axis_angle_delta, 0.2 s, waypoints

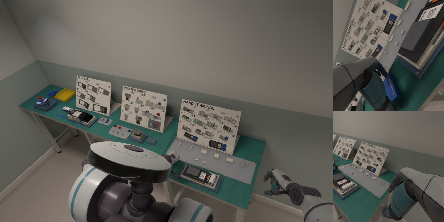R 554 -377 175, 2 40 -92, 95 26 14, 29, tips 22 24 153, 22 92 155, 8 55 93. L 567 211 26, 8 47 -88, -99 16 0, 55, tips 22 -6 153, 22 -110 155, 9 -54 93. Base. Camera -170 -356 1259, 63 44 -64, 47 -87 -13

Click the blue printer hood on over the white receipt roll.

right position: 0.0 0.0 0.0; gripper: 2.9; thumb: 0.0 0.0 0.0; index: 0.0 0.0 0.0; middle: 0.0 0.0 0.0
left gripper: 4.9; thumb: 0.0 -0.6 0.0; index: 0.0 0.5 0.0; middle: 0.0 0.0 -0.1
base: 0.0 0.0 0.0
